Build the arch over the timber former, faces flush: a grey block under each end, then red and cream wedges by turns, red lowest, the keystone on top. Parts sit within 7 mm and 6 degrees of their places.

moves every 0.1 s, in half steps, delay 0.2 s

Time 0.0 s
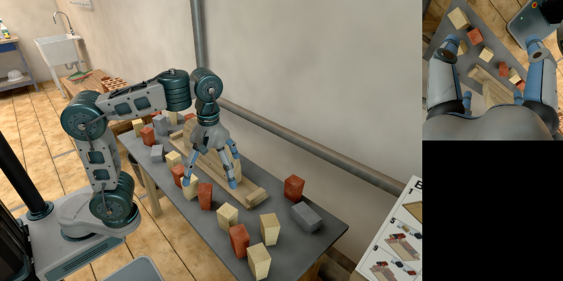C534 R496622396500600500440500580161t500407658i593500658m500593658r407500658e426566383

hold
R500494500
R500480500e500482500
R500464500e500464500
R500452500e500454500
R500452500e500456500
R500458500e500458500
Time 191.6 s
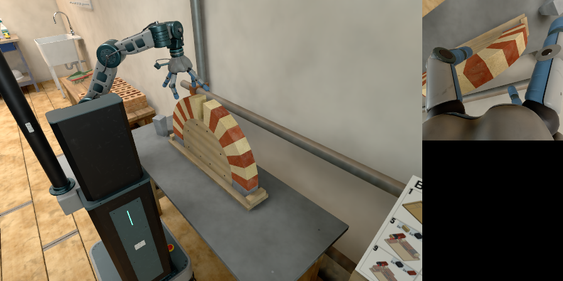C534 R463615532507600502543496590108t500438658i624500638m500565658r376500638e397562514

R428556567510444510500t500505500m500496500
R425560566509444508500m500495500
R425560566505446506500t500505499m500495499r501500501
R423560568502448503500t500512498i497500502m500482497r503500503
R425562569498446501500t500504499i500500499m500494499r501500500e467554513
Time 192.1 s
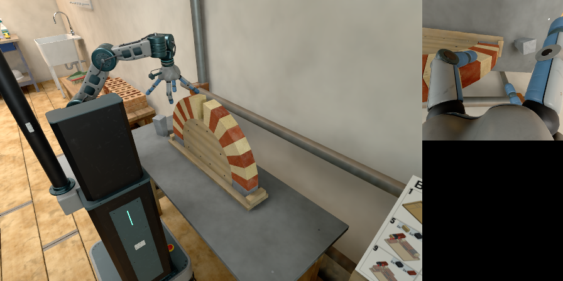C534 R445627548497599511498489599091t500446658i624500638m500556658r376500638e391567515

R428562567497446500500t500497500i501500499m500503500
R434562565495444497500
R442566563495442494500t500496501r499500499
R450568559495440491500
R456570557497440490500
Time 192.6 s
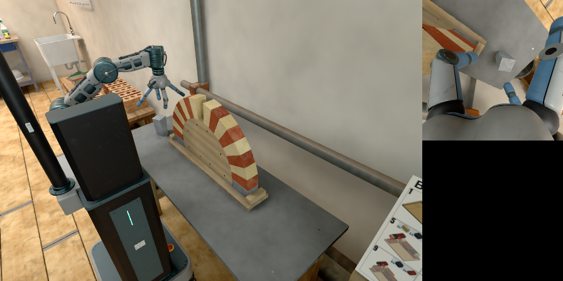C534 R425646567493600504445492583087t500447657i624500638m500553657r376500639e384585521

R463574554497446490500
R467574549498458491500
R476558537499474496500
R484538522500488497500
R495518509
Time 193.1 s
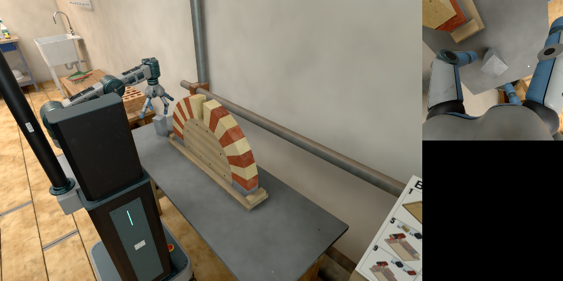C534 R416664580499600500415499553088t500447658i624500638m500553657r376500638e381607530

hold
hold
hold
R500500500
R500510500
R502526499500502500500
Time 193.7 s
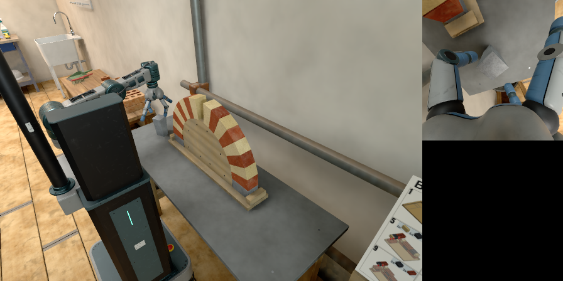C534 R415666581500600500414500552088t500447658i624500638m500553657r376500638e381610530

R503540498
R502546499
R500540500
R500530500
R500516500
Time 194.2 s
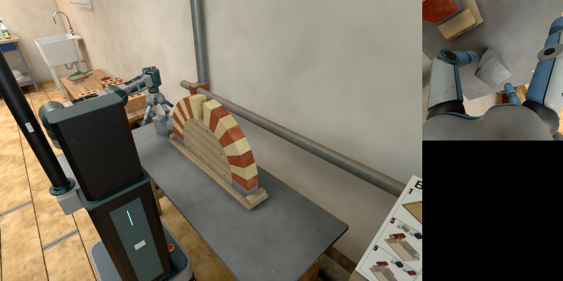C534 R415675581500600500415500552088t500447658i624500638m500553657r376500638e381619530

R500508500
hold
hold
hold
Rt500512500m500488500
hold
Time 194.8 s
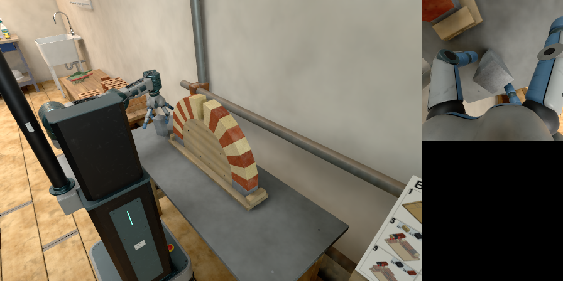C534 R415678581500600500415500552088t500447658i624500638m500553657r376500638e381622530

Rt500512500m500488500
Rt500513500m500488500
Rt500505500m500492500
Rt500509497i498500502m500488497r501500501
Rt500519492i494500505m500471488r504500503
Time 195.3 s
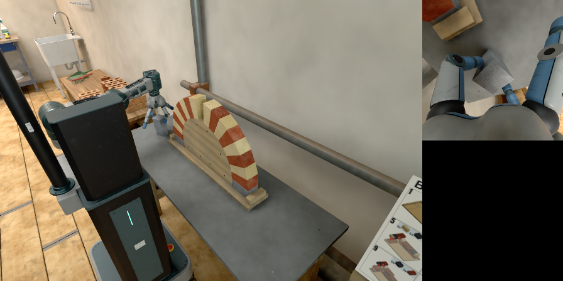C534 R415678581500600500415500552055t500464658i624500638m500538658r376500638e381622530

Rt500530485i493500506m500457476r507500506
R502494499t500530485i493500506m500455474r507500506
R500486497500502500500t500530485i493500505r507500505
R506466488500506500500i493500505m500455473r507500505
R515440473498514501500i493500505r507500505
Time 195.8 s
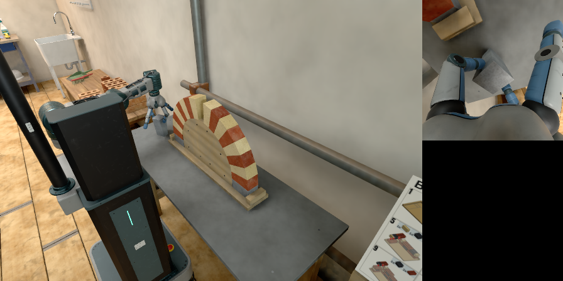C534 R415677580500600500415500553051t500466656i616500645m500536657r384500645e381621530

R527414453497524502500i493500505r507500505
R536400436497534502500i493500505r507500505
R542396424498538504500i493500504r507500504
R544396420497542505500
R544398420495542504500
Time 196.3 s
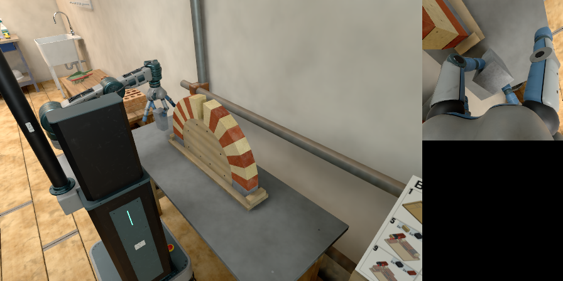C534 R422657568498600499429499571051t500466656i606500652m500536657r394500652e383600522

R542398421496542501500t500529486i497500502r504500502
R541398420494544499500i496500502r505500502
R540398418494544499500
R542402417496544498500i499500500r504500502
R543406416498546494500i499500500
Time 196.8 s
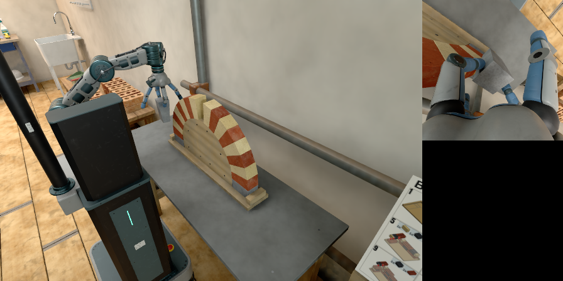C534 R433634549496600497458501591051t500466656i601500655m500536657r400500655e383578516

R545412411497548492500i498500501
R547418410497548490500
R551424409497550487500
R553428408497550487500
R554430410497550487500e513488497
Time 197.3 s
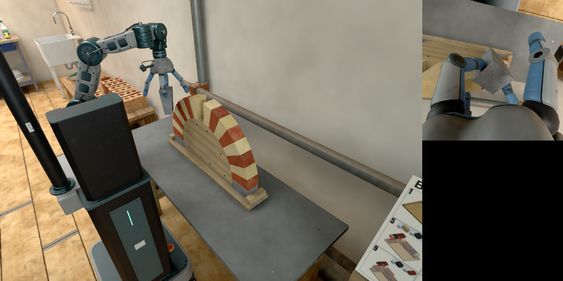C534 R445612526501600496500504600051t500466656i598500656m500536657r403500656e381559512

R559430413497552487500e528496496
R558424419498552491500
R563418425499552496500
R568424437503550500500
R565430449507546502500
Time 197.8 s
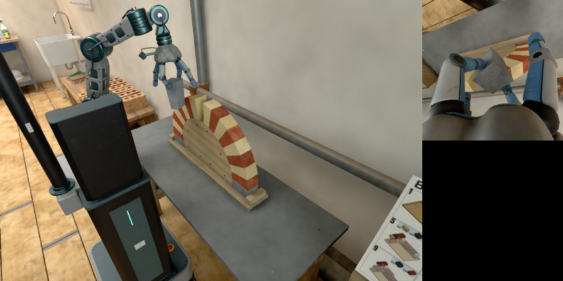C534 R460593504508599492546503589051t500466656i597500656m500536657r403500656e387556512

R558446464508536504500e604506464
R548468480507526502500e568490464
R540486489505520503500e544486458
R543506500507518502500e541496468
R553524507508516504500
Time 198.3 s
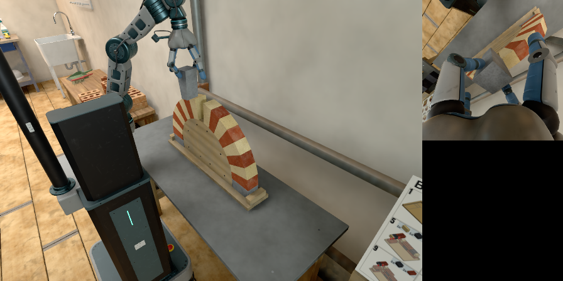C534 R476580494502600496574501567051t500466656i597500656m500536657r403500656e415556502

R556542520507512502500
R545550525
R529542521502502499500
R515526513
R507512505
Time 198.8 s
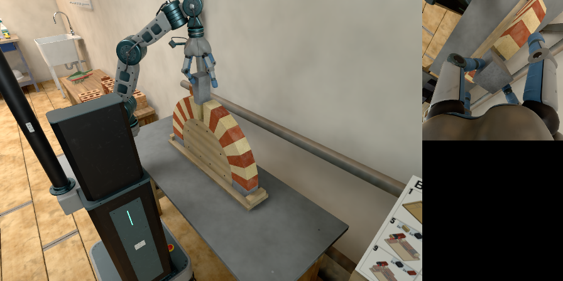C534 R488591498500600500580500560051t500466656i597500656m500536657r403500656e424558501

Rm500454472
hold
hold
hold
R498506501
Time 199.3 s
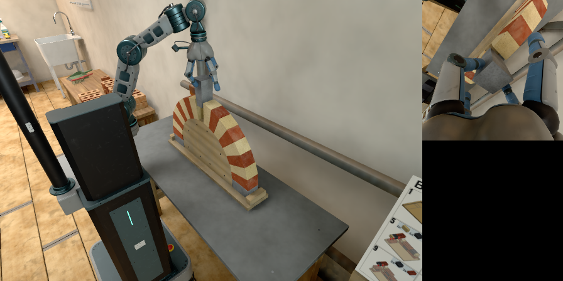C534 R489593499500600500580500559051t500466656i597500656m500536657r403500656e424559502

R496518501500500497500
R496532501
R496540501499500498500
R497544500
R497542500
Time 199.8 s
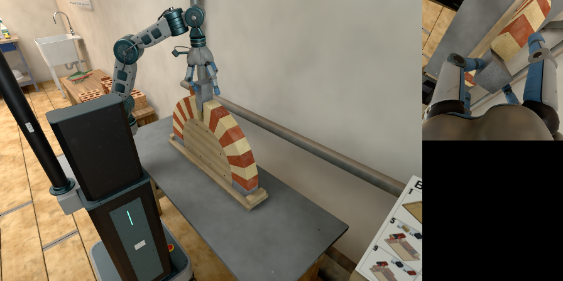C534 R489600499501600500580499560051t500466656i597500656m500536657r403500656e419558504

R497536500
R500530500
R500520500
R497512500
hold
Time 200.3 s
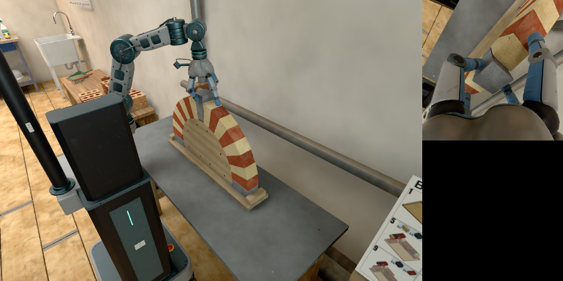C534 R489610499501600500580499560051t500466656i597500656m500536657r403500656e417558505

hold
Rt500528487
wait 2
R500500500t500515495m500474489
R500498500t500501500m500501500
R500488500t500498500m500502500e501492489
R502474499t500496500m500504500e504490482
R499456496501500502500t500489500i508500496m500510500r492500496e508492481
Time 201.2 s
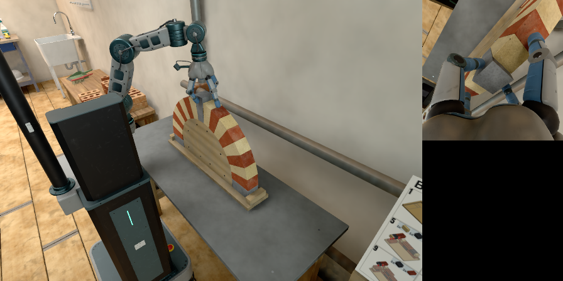C534 R488611499502600500580499559054t500465657i597500656m500538657r403500656e417557504

R491448492t500481500i515500491m500516500r485500491
R467454477502500503500t500486500i519500488m500512500r485500491
R442468459t500493500i517500488r486500490
R418480440502500503500i513500490r488500491
R403490428500500503500i508500493r490500493
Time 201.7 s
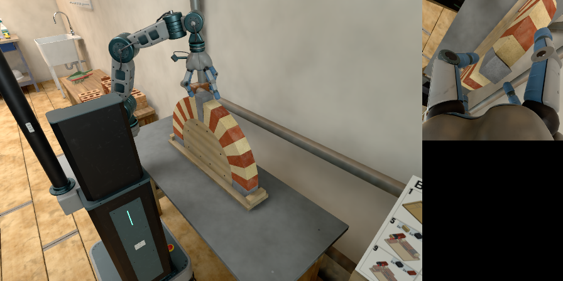C534 R486601497501600501580499560085t500448657i610500649m500551657r391500650e416555501

R405498430i505500496
R414504438497500500500r495500496
R440510456
R465512474
R487508490
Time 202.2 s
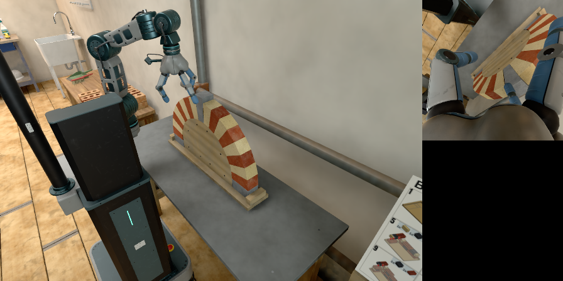C534 R463598480501600501580499560088t500447657i624500639m500553657r378500640e397552502

hold
R499500498
hold
hold
hold
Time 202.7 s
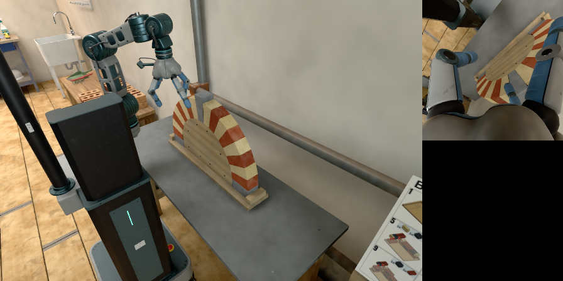C534 R459600477500600500580500560088t500447657i624500638m500553657r376500638e394552503

hold
hold
hold
hold
hold
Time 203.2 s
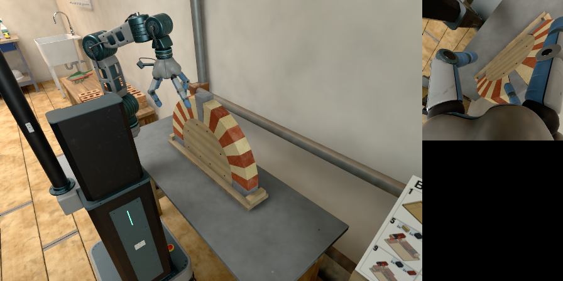C534 R459600477500600500580500560088t500447657i624500638m500553657r376500638e394552503

hold
hold
hold
hold
hold
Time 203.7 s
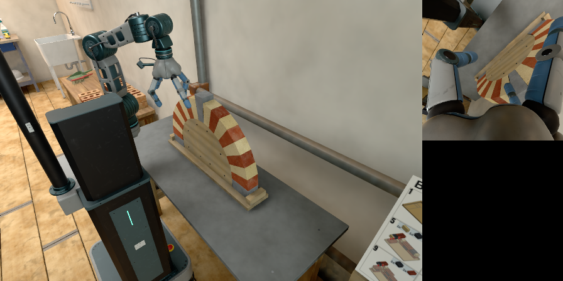C534 R459600477500600500580500560088t500447657i624500638m500553657r376500638e394552503

done
